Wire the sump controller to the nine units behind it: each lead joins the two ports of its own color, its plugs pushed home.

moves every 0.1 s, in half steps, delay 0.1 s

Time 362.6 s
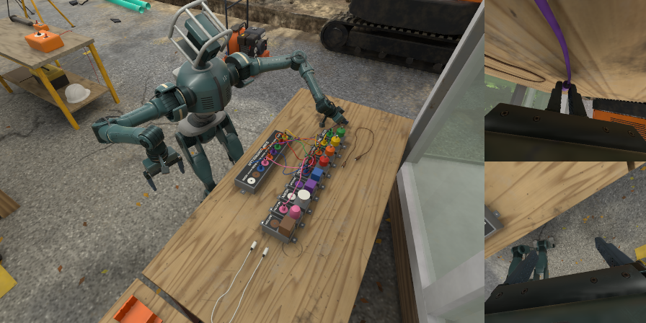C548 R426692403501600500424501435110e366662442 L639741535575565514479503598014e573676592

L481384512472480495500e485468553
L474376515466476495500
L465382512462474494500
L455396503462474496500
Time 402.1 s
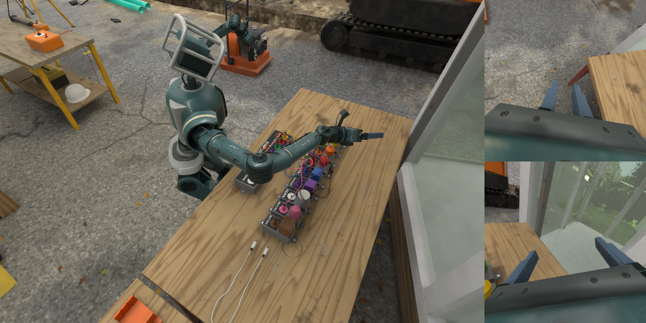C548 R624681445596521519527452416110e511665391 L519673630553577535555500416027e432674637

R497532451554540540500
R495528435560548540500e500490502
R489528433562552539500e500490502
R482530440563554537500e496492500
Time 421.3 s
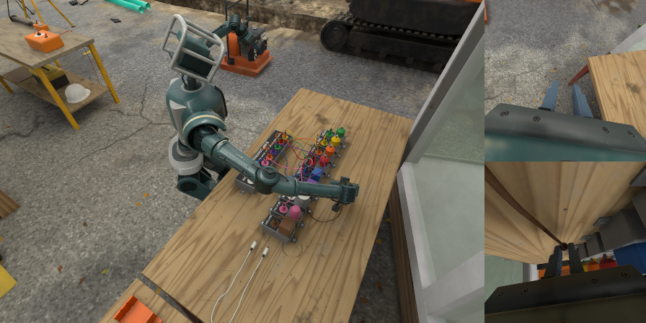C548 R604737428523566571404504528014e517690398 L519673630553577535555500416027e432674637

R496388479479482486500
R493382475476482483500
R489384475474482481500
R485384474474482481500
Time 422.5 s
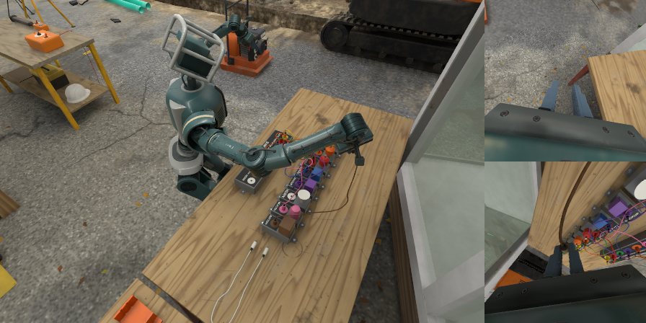C548 R594671415532585541410541485014e510658392 L519674630553577535555500416027e432674637

hold
hold
hold
hold
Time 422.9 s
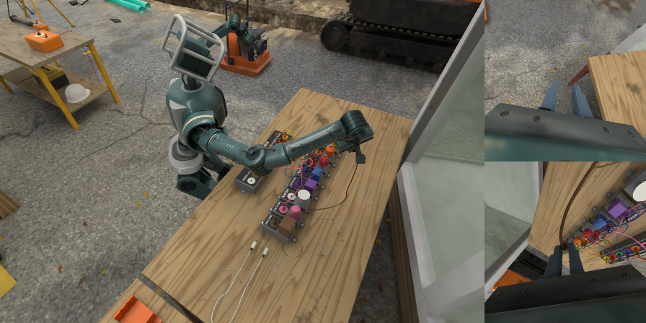C548 R594669414533586540410542484014e510657393 L519673630553577535555500416027e432674637

hold
B498499496
B492494486
B484488472
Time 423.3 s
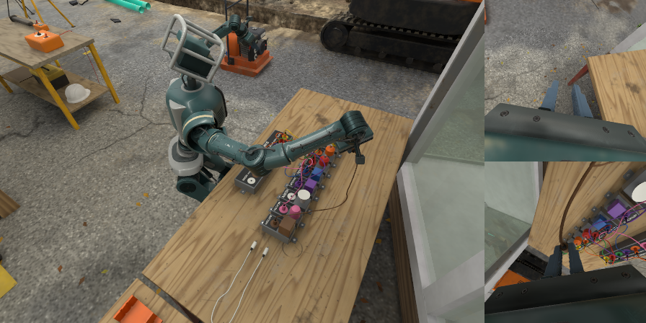C548 R593669413533586539410541485014e509658392 L520674629553577534554500416027e432674637

B476482457
B469478445
B463475436
B460473430
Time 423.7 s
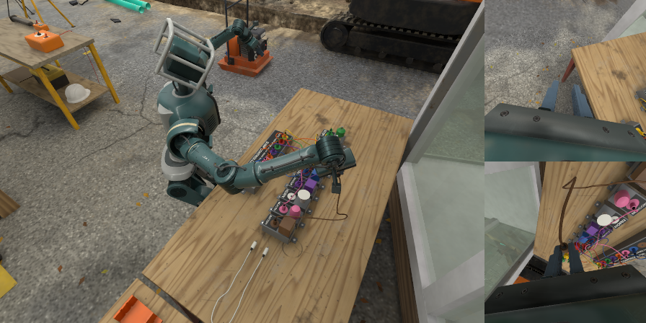C548 R569670382538586535409541498014e487658376 L527674607558577526542500409027e440674628

B459473428
B459473429
B462475434
R500498502498500500500 B467478441
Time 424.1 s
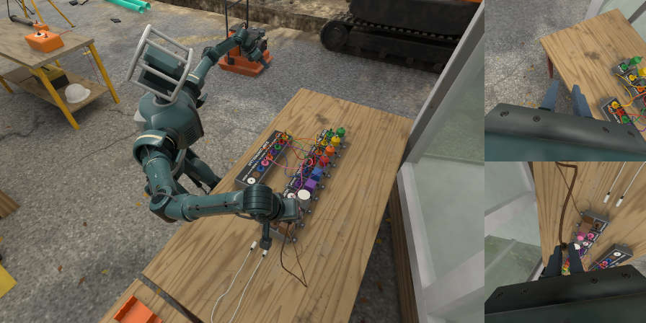C548 R524670342545586526411542517014e443658353 L531673570562577514521500402027e451674610

B473482452
B481486465
B489492480
hold
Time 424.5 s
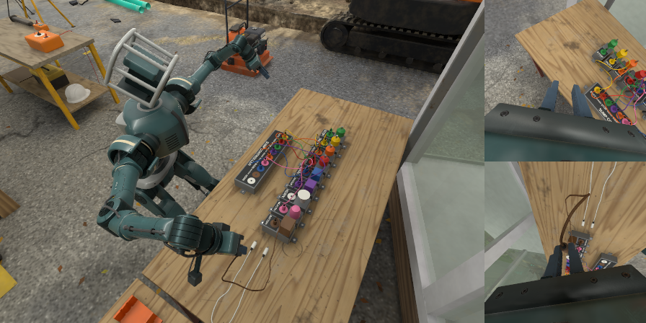C548 R493669322548585519414542529014e410658344 L529673548563577505508500400027e457674596

hold
hold
hold
hold
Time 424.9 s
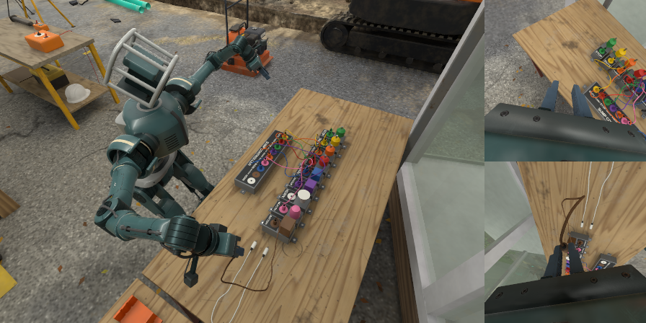C548 R493669322548586519414542529014e408658344 L530674548563577505508500400027e457674595

hold
hold
hold
hold
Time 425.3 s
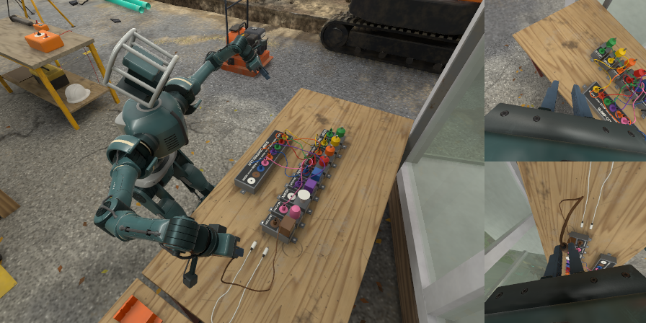C548 R493669322548586519414542529014e408658343 L530674548563577505508500400027e457674595

hold
hold
hold
hold
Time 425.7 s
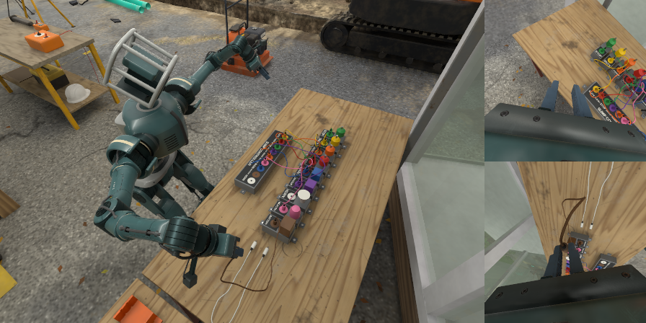C548 R492669322548586519414542529014e408658343 L530674548563577505508500400027e457674595

hold
hold
hold
R494500516496496502500
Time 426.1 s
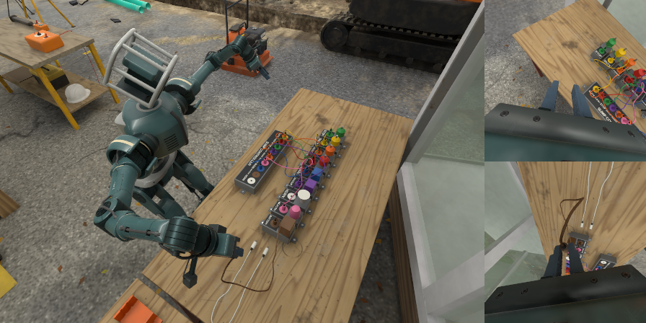C548 R492669322548586519414542529014e408658343 L530674548563577505508500400027e457674595

R488498535488490501500
R479496564478480502500
R473496590470472503500
R469494609464466502500
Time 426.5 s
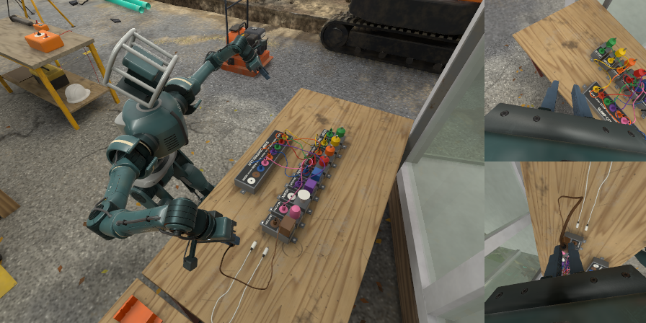C548 R489669332545588513411544514014e403659342 L530673548563577505508500400027e457674595

R465494623462462500500
R465494627460462498500e476492500
R467494625458462496500e488484503
R477500622460462496500e505478507
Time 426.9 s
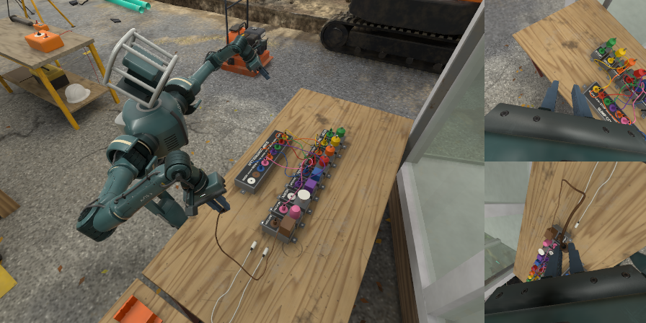C548 R482668358545589497413543477014e396659341 L530673548563577505508500400027e457674595

R492508618464462494500
R519522612468464495500
R543534609474466495500
R564546603478468498500
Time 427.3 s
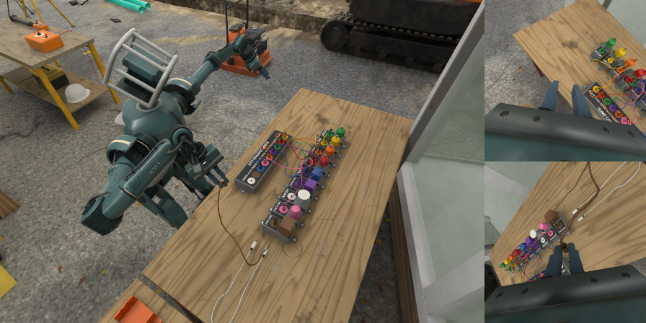C548 R482671383551585487425536444014e401654343 L530673548563577505508500400027e457674595

R574552600482472498500e593476538
R576556598484474498500e598480548
R572556598482474498500e599488554
R564562599482476498500e596496560
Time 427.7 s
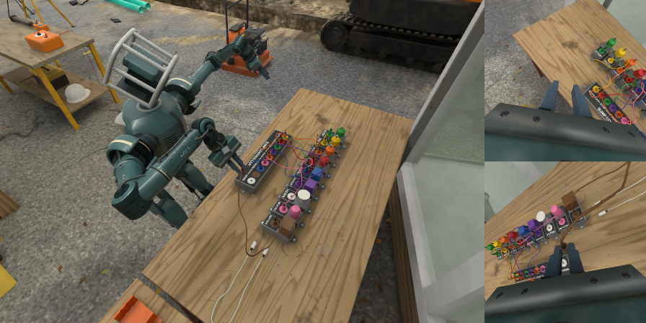C548 R496681402554583486437528427014e421649351 L530673548563577505508500400027e457674595

R552570600482478496500e590502566
R538578600482478496500e583510569
R528584599482476498500e581516577
R519592586480478500500e573524574
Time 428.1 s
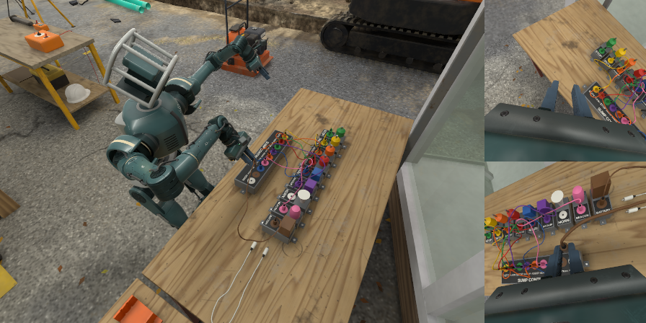C548 R508699427558580484454516413014e441649366 L530674548563577505508500400027e457674595

R513598572480480500500e563532571
R505596549482484500500e548536557
R499588526486490501500e534536540
R497564512492494499500
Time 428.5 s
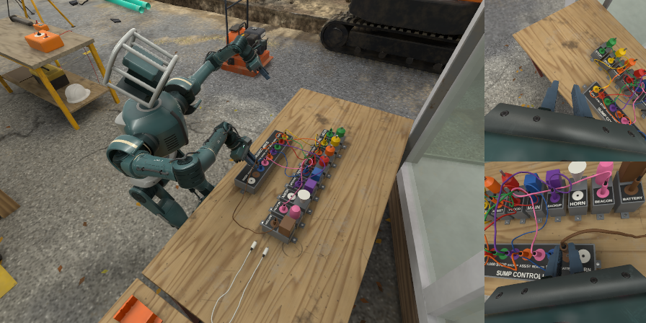C548 R510719440560577480466503406014e455656381 L530674548563577505508500400027e457674595

R496538504496496500500
R496518500
hold
hold
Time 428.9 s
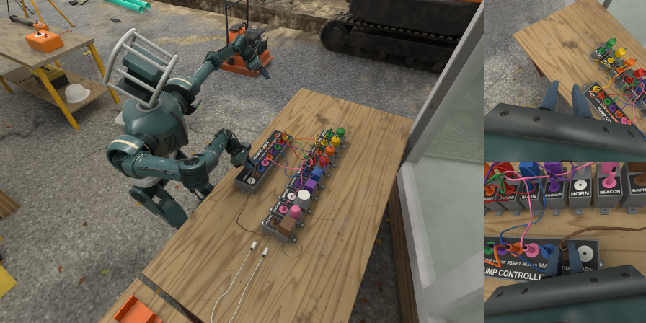C548 R509727441561576480468500405014e458660384 L530673548563577505508500400027e457674595

hold
R500504502
R500510504
R498514504
R500512504
